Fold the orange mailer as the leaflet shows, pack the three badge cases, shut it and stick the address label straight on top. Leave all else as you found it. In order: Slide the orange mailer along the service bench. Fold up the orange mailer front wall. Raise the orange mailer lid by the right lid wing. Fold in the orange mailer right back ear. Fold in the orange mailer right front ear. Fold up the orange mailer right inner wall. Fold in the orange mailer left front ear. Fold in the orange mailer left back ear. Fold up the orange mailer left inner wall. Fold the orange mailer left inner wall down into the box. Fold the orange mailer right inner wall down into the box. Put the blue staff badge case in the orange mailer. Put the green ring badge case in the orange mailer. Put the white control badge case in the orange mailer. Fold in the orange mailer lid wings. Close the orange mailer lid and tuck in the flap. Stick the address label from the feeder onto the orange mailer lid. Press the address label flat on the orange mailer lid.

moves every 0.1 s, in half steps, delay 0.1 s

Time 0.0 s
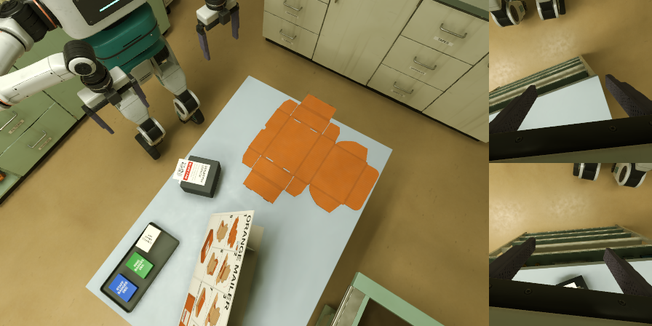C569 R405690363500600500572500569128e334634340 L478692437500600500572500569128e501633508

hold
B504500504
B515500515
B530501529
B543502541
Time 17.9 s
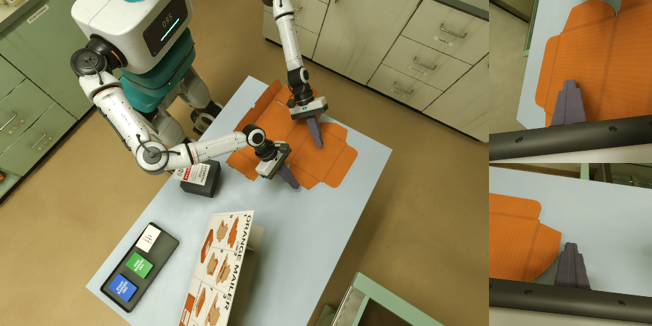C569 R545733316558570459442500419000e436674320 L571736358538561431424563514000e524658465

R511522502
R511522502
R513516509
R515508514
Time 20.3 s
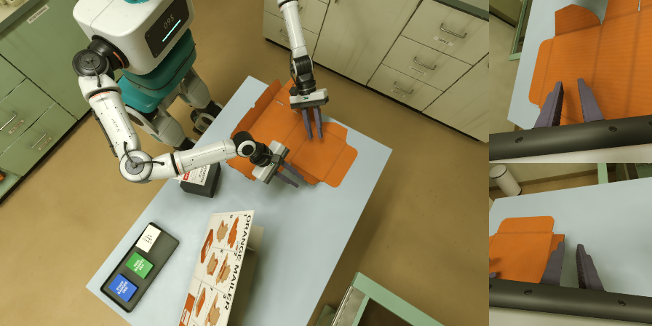C569 R545724318570569481446533423022e425673313 L566732365524567430417552521038e526651474

R490512501547494478500 L433490579498528537500
R497516508550492477500 L428488580497530538500
R506516513550492477500 L428492580496530540500
R509514513550494477500e484560521 L430500581498530541500
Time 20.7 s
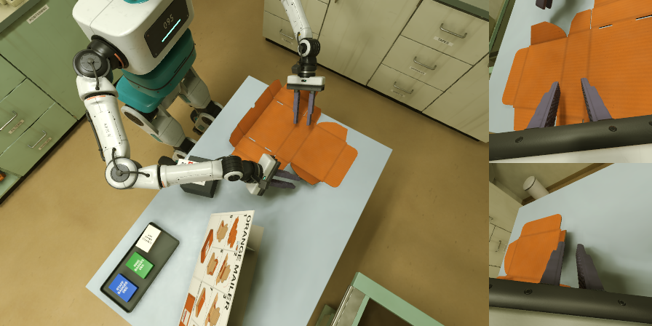C569 R543726319580560506456564437022e415678310 L552729380494569428412531536040e526662494

R513514513540496483500 L432512580499530539500
R519518515518498490500 L435526580499530539500
R528514520 L450536563498522532500
R530514519 L476538530499510516500
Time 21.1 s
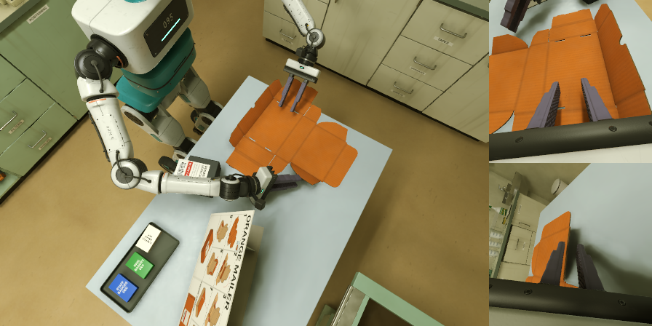C569 R546729321586545523468584456022e414688315 L538731397460561432416506555040e523670502

R528514516 L492536505
R528516516 L498536499502502501500
R521506516496496495485 L500542504
R510490514487490487500
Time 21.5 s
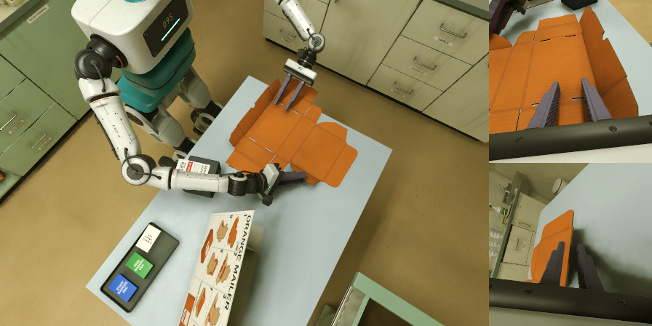C569 R553732325586545523468584456022e421690319 L535735400452555432419501559040e522675501

R497468512479482477500
R486446515474474469500
R477432518470470465500
R467426529466468464500
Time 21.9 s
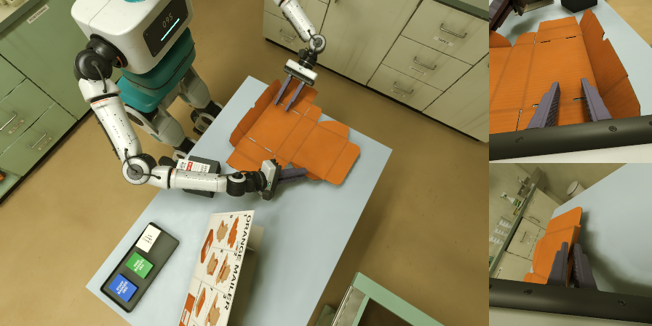C569 R552725328589535528487580441006e418694320 L535735400451554432419501559040e522675500

R457428537459466467500
R447436542454464468500
R440448545449460468500
R438460546449454468500
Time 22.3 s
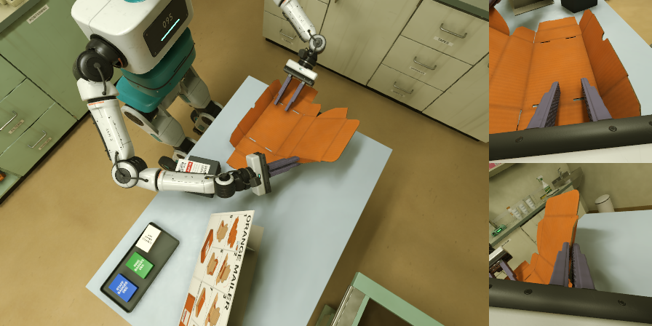C569 R542710335588524541522557421006e409696318 L535735400451554432419501559040e522676500

R434474548446446470500
R434486548437442472500
R436496549429442474500
R437508550422446474500
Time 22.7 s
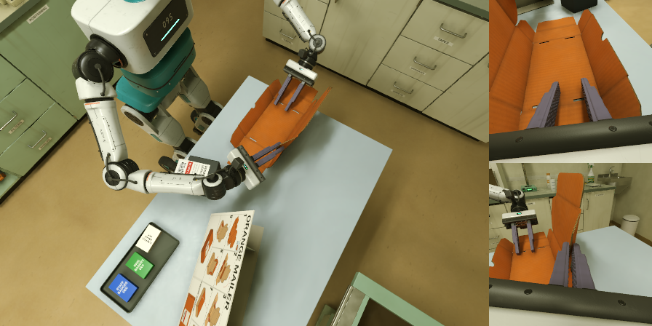C569 R527703344575527561560512421007e404695316 L535735400451554432419501559040e522676500

R440520550420450473500
R447530547420452473500
R454536546421458476500
R462538545425468476500
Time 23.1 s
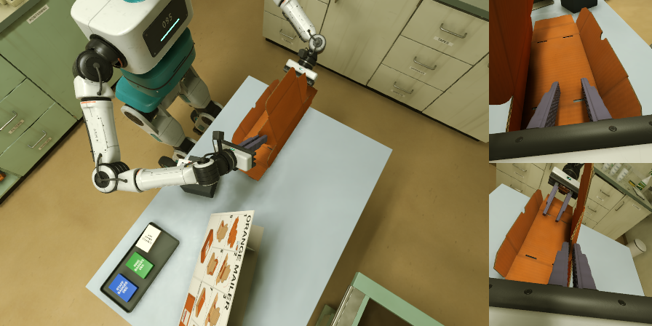C569 R514706353560551561580458457008e400688312 L535735400451554432419501559040e522676500

R472534537442478480500
R483526523464486486500
R498512506494496498500
R518494490527512513500
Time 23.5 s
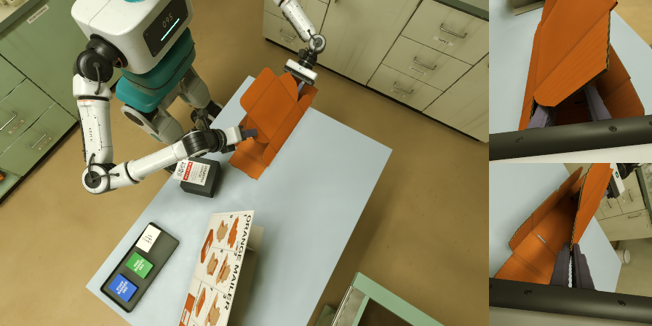C569 R507711360561565545575434494006e396685310 L535735400451554432419500559040e522676500

R533482478552524523500
R540480471562530525500
R545482467564536526500
R549484465563542528500
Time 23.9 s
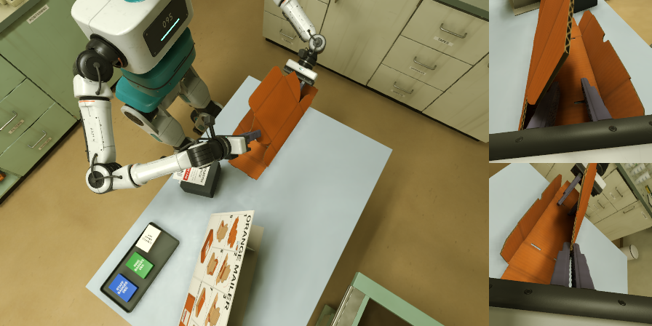C569 R511707357561556556579449465005e398687311 L535735400451554431419501559040e522676500

R549490465558544528500
R540496471548538521500
R524500485
R510502495505506503500
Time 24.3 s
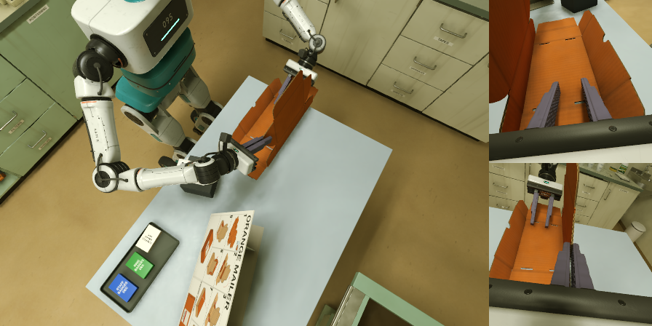C569 R520704350569543559569486429004e400690313 L535735400451554432419501559040e522676500

hold
hold
L503502499500500500500
hold
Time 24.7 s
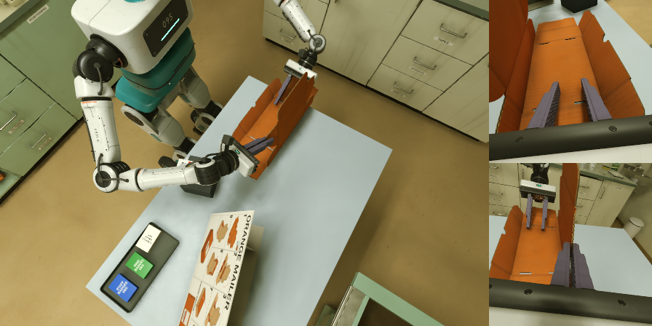C569 R521704350570542558567488427004e401690313 L535735400451554432419501559040e522676500

hold
hold
L500504500
hold
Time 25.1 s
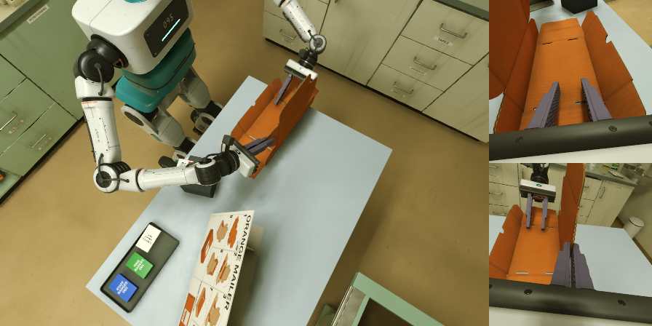C569 R521704350570542558567488427004e401690313 L535735400450553431419500559040e522676500

R500500496506504502518 L499508502
R500492478523518508500 L496524507507500497500
R495490456530528512495 L495540511510500495500
R471506441506520513500 L495542511510500495500
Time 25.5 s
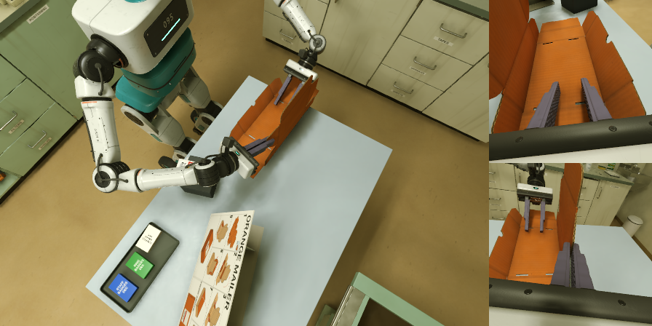C569 R521703348572540557563496423004e399690313 L535735400451554432419500559040e522676500

R458532433471506515500
R483568437449500517500 L498542511
R519592444439498518500
R538604448438498520500
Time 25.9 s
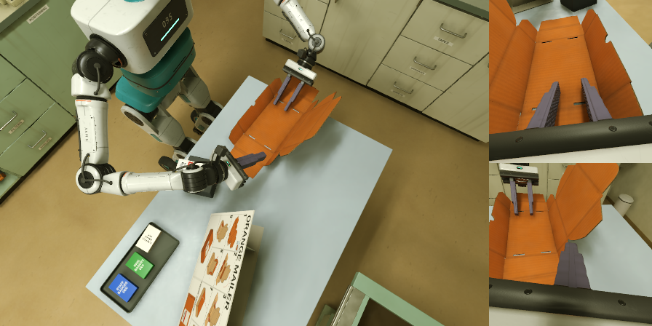C569 R515709334572554543557490418000e393684309 L534735400451555432419500559040e522675501

R537594453443498518500
R524556470465500511500
hold
hold
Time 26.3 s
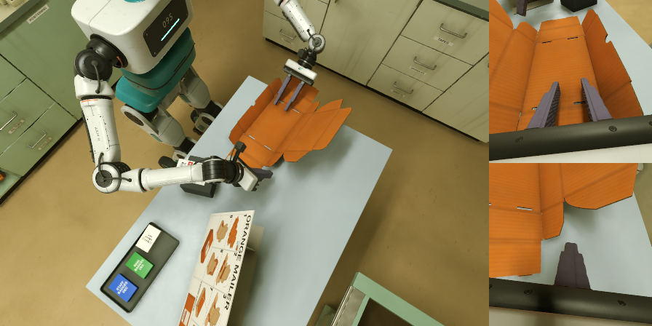C569 R522727326564574520560467427000e404684310 L535735400451555432419500559040e522675501

hold
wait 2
R502502501
R502500501
hold
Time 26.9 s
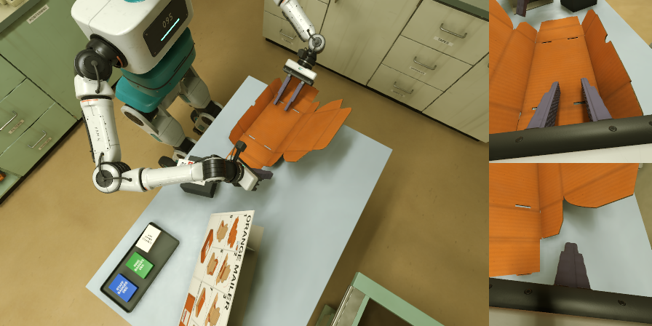C569 R521727326564575519560467427000e404684310 L535735400451555432419500559040e522675501

hold
R507508500
R525526502
R544544509
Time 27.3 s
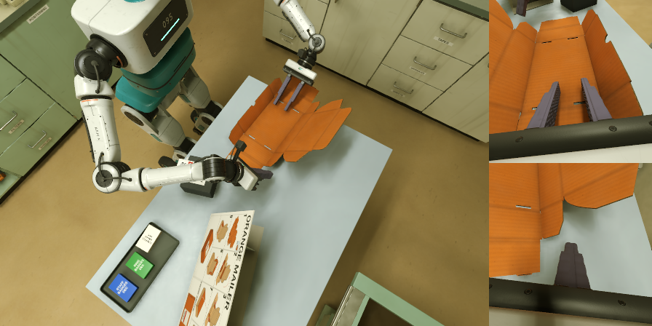C569 R522727326564575519560467427000e404685311 L535735400451555432419500559040e522675501

R550542529499500502500
R540530545
R509510539
R475496529
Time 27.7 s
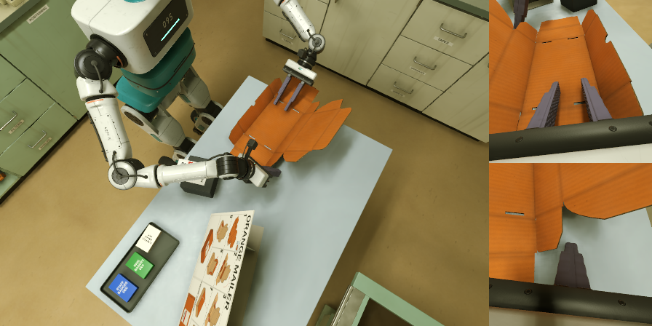C569 R530734331563575519560467428000e413689315 L535735400451555432419500559040e522675501

R452480543
R441476567
R459480579
R490482575
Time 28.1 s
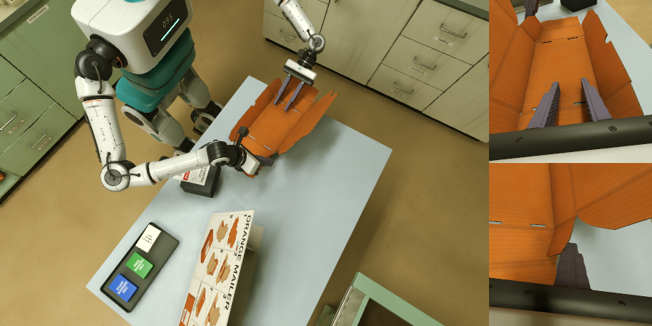C569 R522730341564575518560466427000e406688313 L535735400451555432419500559040e522675501

R517488570
R533494564502500501500
R542506553
R546514536
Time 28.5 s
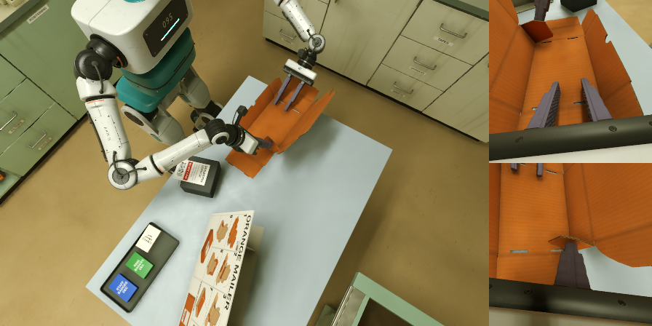C569 R523727356564575518560467427000e412690315 L535735400451555432419500559040e522675501

R544520521
R540522509
R532520502
R519508500
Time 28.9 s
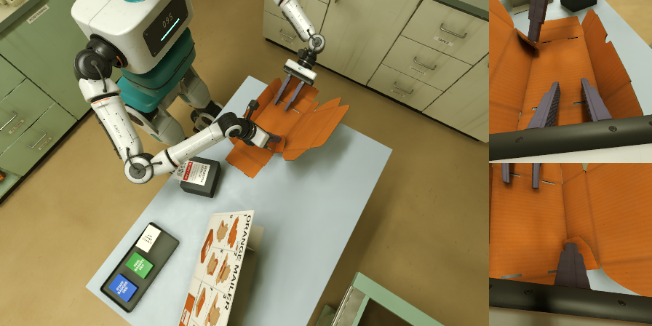C569 R532730362563575518560467427000e421693320 L535735400451555432419500559040e522675501

R482474510
R444440517
R417436504504494505500
R402454490509490513500
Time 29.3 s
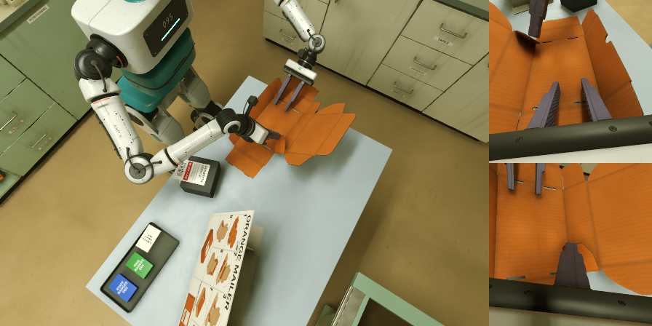C569 R528725364564575518560467427000e420691319 L535735400451555432419500559040e522675501

R395480471513484520500
R392502462517480525500
R392518462519480526500
R393528470517480525500
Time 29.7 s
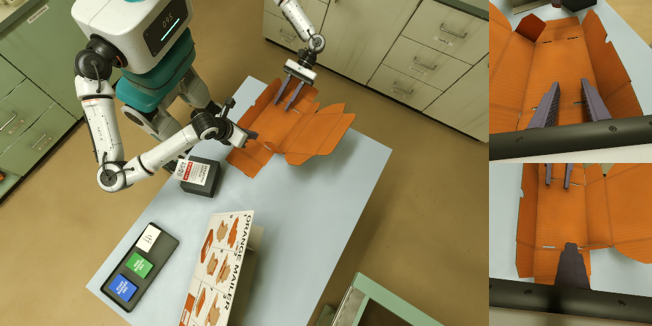C569 R506719359552580531570481432000e404684310 L535735400451554432419500559040e522675501

R395540490515482521500
R400550512511486516500
R416558539
R444558562502498504500
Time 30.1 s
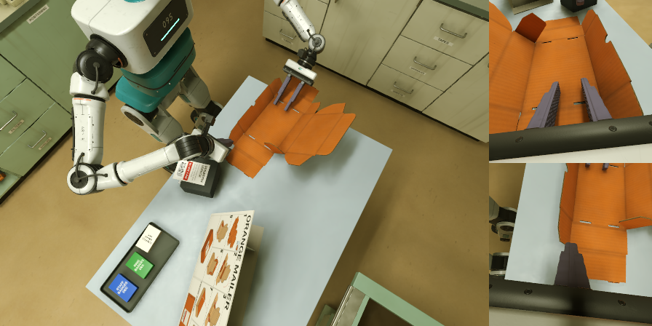C569 R483726357535582545580499440000e387680308 L535735400451555432419500559040e522675501

R494546579
R542530576
R557512515
R554494449
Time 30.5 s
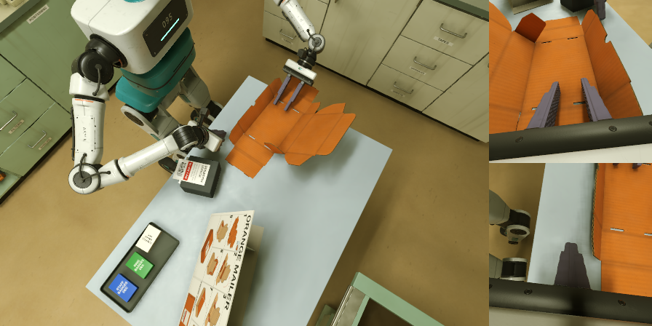C569 R480736373534582546581500441000e389686310 L535735400451555432419500559040e522675501

R559476438
R569466463
R573468494 L499542509508500495500
R569474515
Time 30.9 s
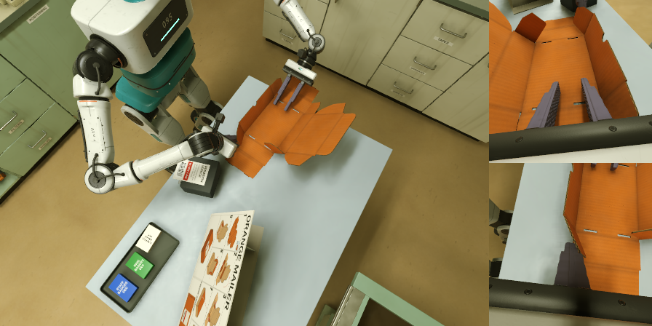C569 R492732364533582547581501441000e399687311 L535735400451555432419500559040e522675501

R559486530
R549494538
R538504545
R525510549
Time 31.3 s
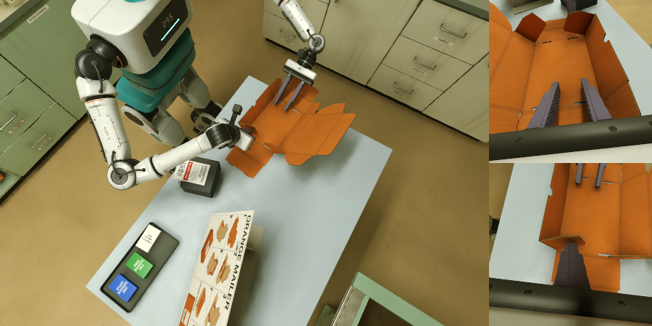C569 R504728370533582546581501441000e413688314 L535735400451554432419501559040e522675501

R510516547
R501518543
R496518533
R498508518
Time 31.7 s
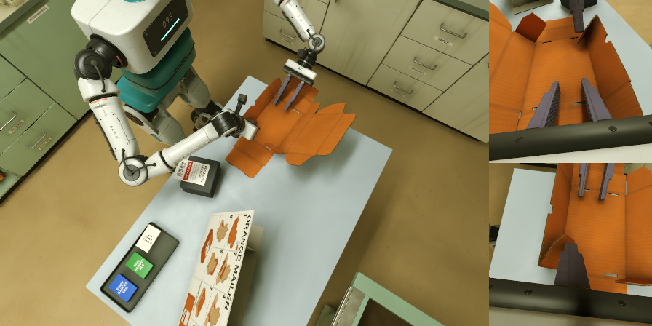C569 R507730380534582546581500441000e418691318 L535735400451554432419501559040e522675501

R516476489
R535444463498494499500
R531434439487466499500
R514440426473438497500
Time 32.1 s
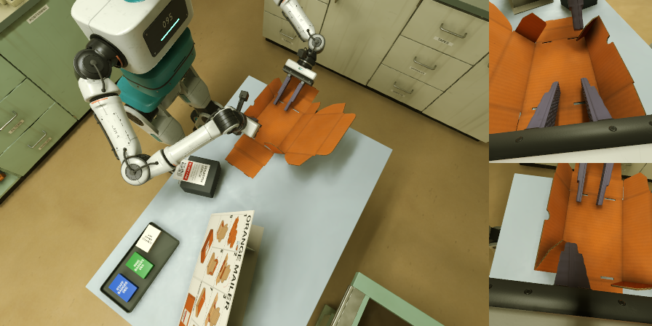C569 R510725378533582546581499442000e421688318 L535735400451554432419501559040e522675501

R490460415465424495500
R472482411463418495500
R458498409463418495500
R453508411464418496500
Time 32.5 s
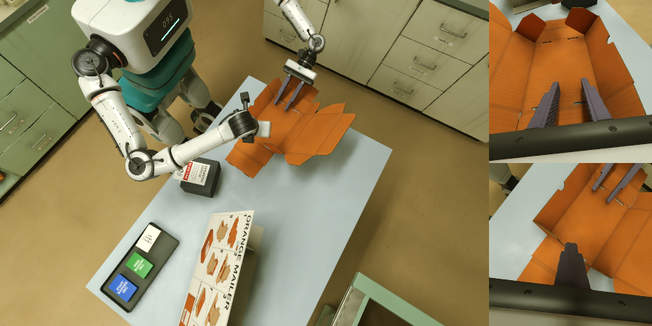C569 R508715361514592538599488493000e430676316 L535735400451554432419501559040e522675501

R448514410463418495500
R449520416463418495500
R454538423464420496500
R463552436469426497500
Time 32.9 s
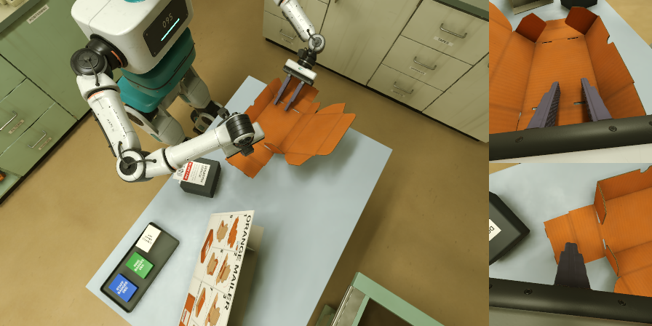C569 R497717342501599515584491554000e426670313 L535735400451554432419501559040e522675501

R479538463479454499500
R496514488493484500500
hold
hold
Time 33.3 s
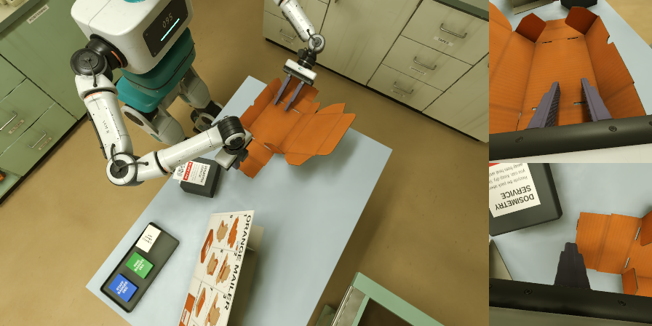C569 R491724333500600500559500581000e421670310 L535735400451554432419501559040e522675501

R496546491500500500500
R492582486
R495570490
R504534498
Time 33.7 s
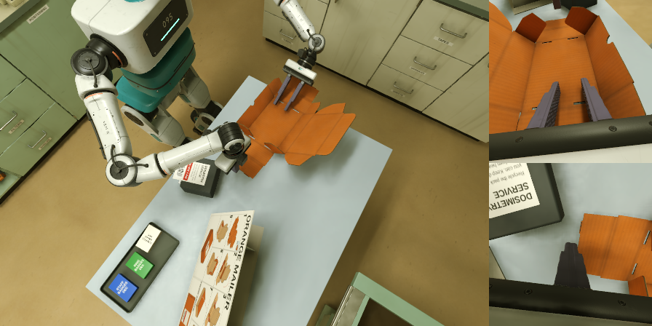C569 R490733332500600500559500581000e419673310 L535735400451554432419501559040e522675501

R505520503
R506518506
R510512511
R515504514
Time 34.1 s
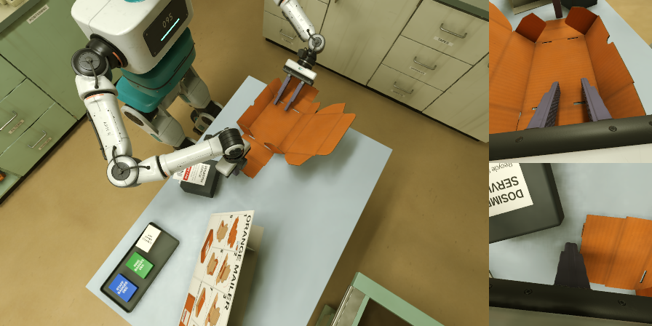C569 R490739332500600500559500581000e418675311 L535735400451554432419501559040e522675501

R513500513
R507492507
R507482507
R509476508
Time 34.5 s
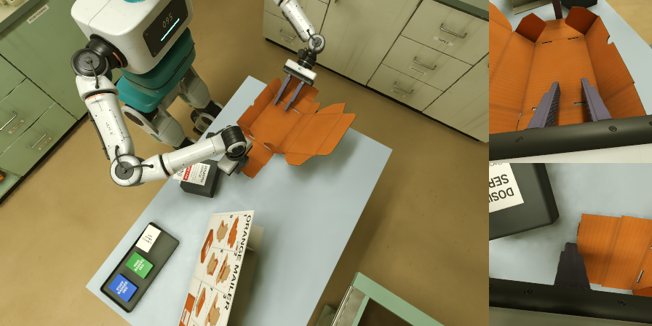C569 R491738333499600499559501581000e420675312 L535735400451554432419501559040e522675501

R511474512
R515472517
R519470522
R522472528
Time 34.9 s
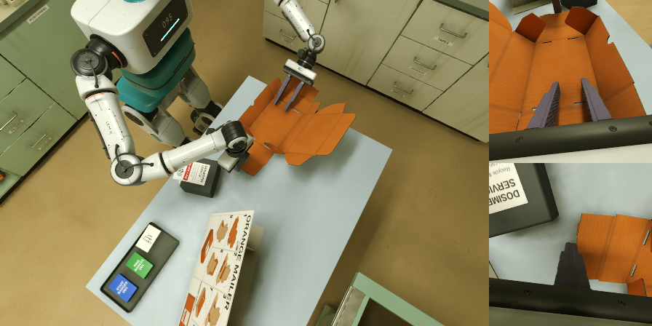C569 R492732334499600499559502580000e422673312 L534735400451555432419501559040e522675501

R526476533
R529482537
R529500537
R528522534
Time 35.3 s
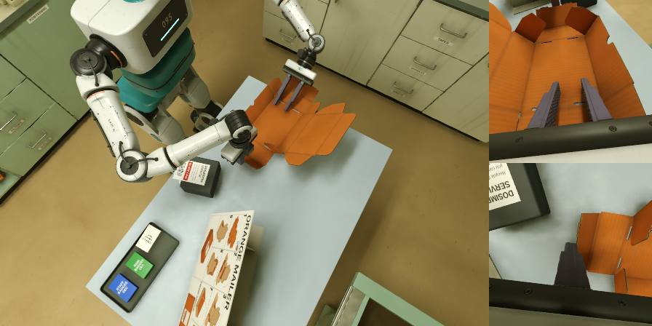C569 R495726339499600499560502580000e427671314 L534735400451555432419501559040e522675501

R522536526
R516542520
R514532516
R513510513
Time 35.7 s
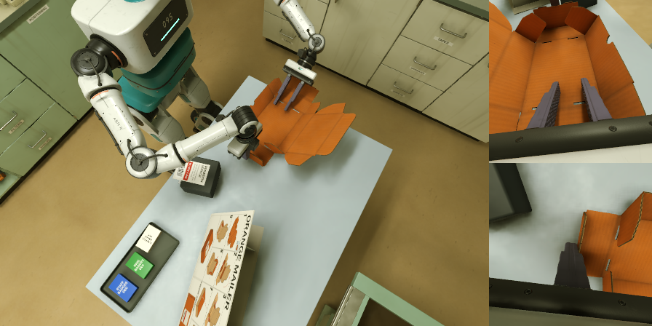C569 R500733345500600500559501581000e432674317 L535735400451554432419501559040e522675501

R513488513498500496500
R514472516495500490500
R517462522491500487500
R519460526493500488500
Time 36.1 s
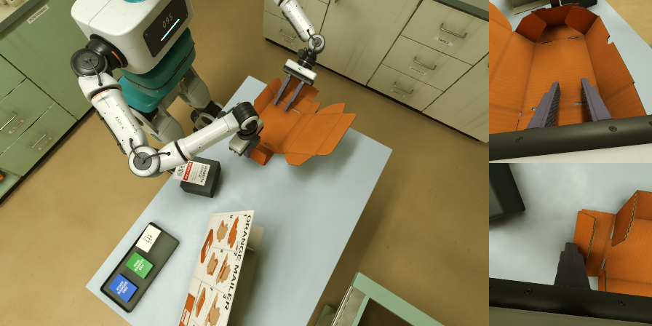C569 R501730347503600497559501580000e433673317 L535735400451554432419501559040e522675501

R523464534493498488500
R526468541495498490500
R532476546497500493500
R534486548
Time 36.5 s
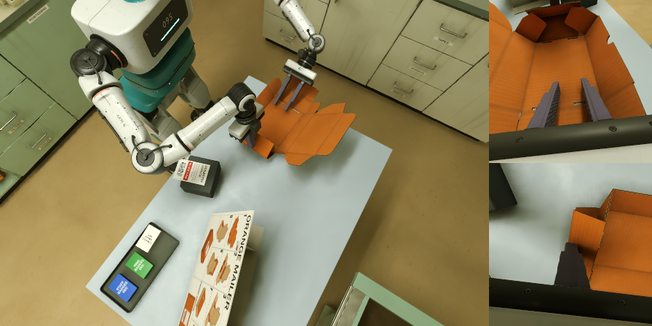C569 R506722354512599491559501581000e437670319 L535735400451555432419501559040e522675501

R531494544
R527502539e533502530
R525506532e527510529
R515504521e515504517
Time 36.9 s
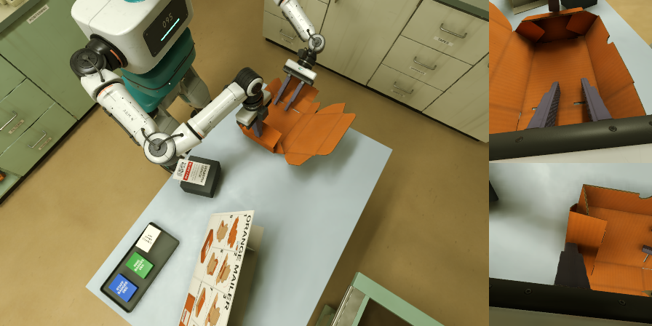C569 R512719363513599490559501580000e445669326 L535735400451554432419501559040e522675501

R491488485e487482483
R466468450e461464454
R467440448e462442455
R483422470503506502540e479428473 L499538509
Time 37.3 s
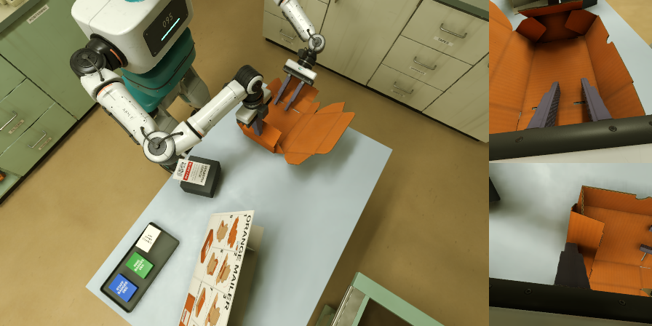C569 R510716360513599490559500581000e443666323 L535735400451554432419501559040e522675501

R511444512514532504540e510438504 L498516511e501506503
R536480544527562506540e532474528 L502488511510500495460e503474514
R546506558532576506540 L518452516512500493500e510446514
R542520557532580506540 L535422527512500489500
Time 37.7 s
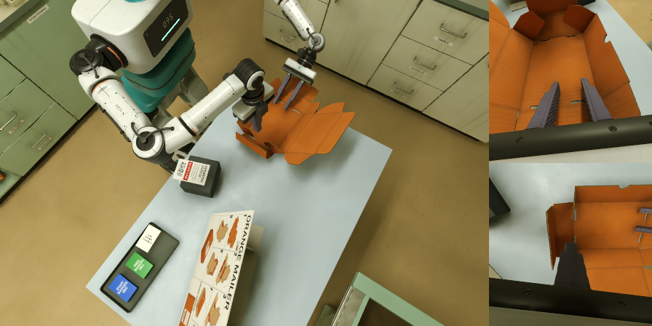C569 R511705361509600498577494564003e443654322 L535735402452558434419499559040e522674502

R534536550533580504525 L539436554515500488500
R532552542533580504500 L536460577516500489500
R528562534533578504500 L526484593515502491500
R524566529531578503500 L514500597515502491500
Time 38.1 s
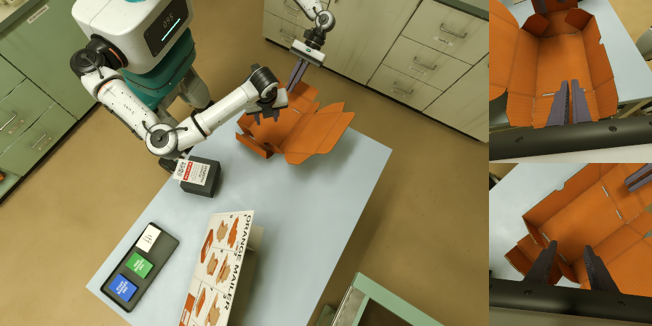C569 R519712372509598517599489507050e448661327 L542722413457568440419500558000e523662509

R522568528531580503500 L490514593515502491500
R522568528531574503500 L464522586514502490500
R522566528521550501500 L440528571515500488500
R522564526509522501500 L430530555515500491500e463484562
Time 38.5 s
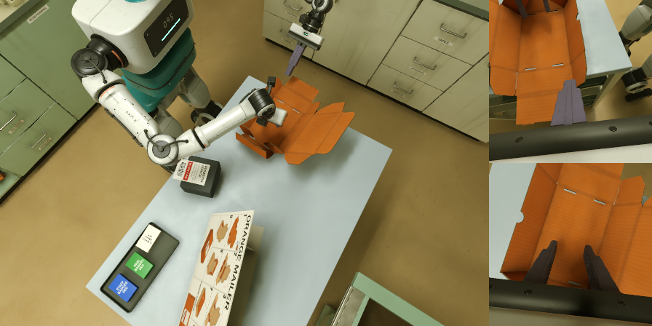C569 R525726379521593531586498449050e443674326 L541724433463577449419500559000e517659523

R513554517 L453520529
R504544505 L485506509503502499500
R500536500 L497502501
R498544499
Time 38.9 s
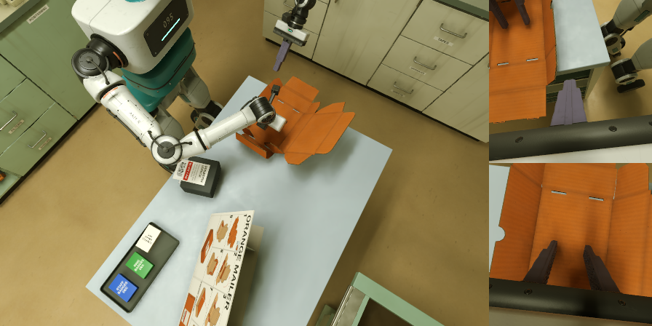C569 R528737383524591533581500441050e444680329 L531727440467582454419500559000e512656532

R497548498499500502500
hold
hold
hold
